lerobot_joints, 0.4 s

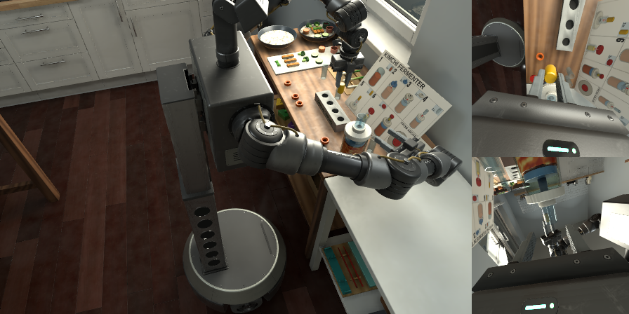R joints 73 23 -94 45 -51 86 21, 581 -113 216, -34 94 0, -94 -34 0, 60. L joints 117 17 -116 100 -69 23 -105, 523 141 284, -1 1 -100, 99 -12 -1, 24. Torso joints 788. Base. Camera -103 -843 1099, 12 66 -74, 97 -24 -5
{"right_j1.pos": 72.8, "right_j2.pos": 23.0, "right_j3.pos": -93.6, "right_j4.pos": 44.6, "right_j5.pos": -50.5, "right_j6.pos": 85.6, "right_j7.pos": 21.1, "right_grip.pos": 54, "left_j1.pos": 117.3, "left_j2.pos": 16.6, "left_j3.pos": -115.7, "left_j4.pos": 100.5, "left_j5.pos": -68.6, "left_j6.pos": 22.9, "left_j7.pos": -104.6, "left_grip.pos": 22, "t1.pos": 787.8, "forward.pos": 0.0, "left.pos": 0.0, "turn_left.pos": 0.0}

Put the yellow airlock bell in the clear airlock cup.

{"right_j1.pos": 72.8, "right_j2.pos": 23.1, "right_j3.pos": -93.5, "right_j4.pos": 44.6, "right_j5.pos": -50.6, "right_j6.pos": 85.6, "right_j7.pos": 21.1, "right_grip.pos": 54, "left_j1.pos": 117.8, "left_j2.pos": 1.8, "left_j3.pos": -113.2, "left_j4.pos": 86.4, "left_j5.pos": -69.7, "left_j6.pos": 29.4, "left_j7.pos": -107.9, "left_grip.pos": 14, "t1.pos": 787.9, "forward.pos": 0.0, "left.pos": 0.0, "turn_left.pos": 0.0}
